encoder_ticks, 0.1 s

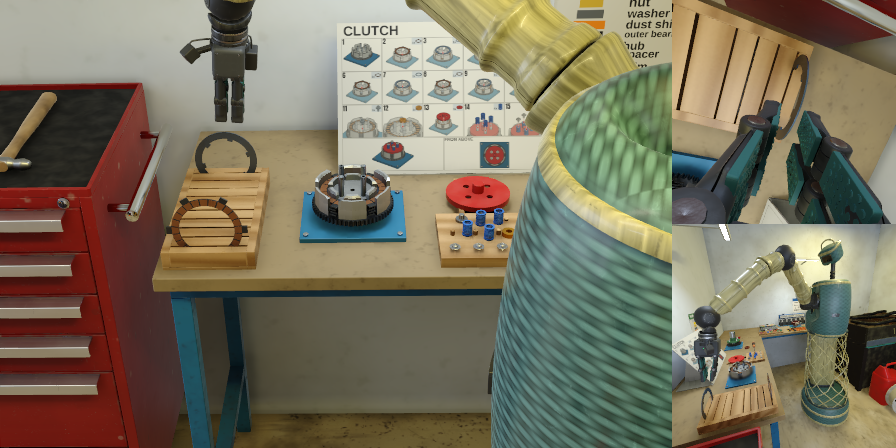R joints 123 17 -33 72 27 -43 -69, 827 -703 183, 15 -12 -98, 34 -93 16, 18. Torso joints 726. Base. Camera 102 688 895, 30 -80 -53, -94 -34 -3
3445,2236,1669,2866,2350,1556,1267,18,726,0,0,2048

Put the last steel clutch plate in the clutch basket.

3369,2256,1656,2714,2350,1390,1319,18,725,0,0,2048
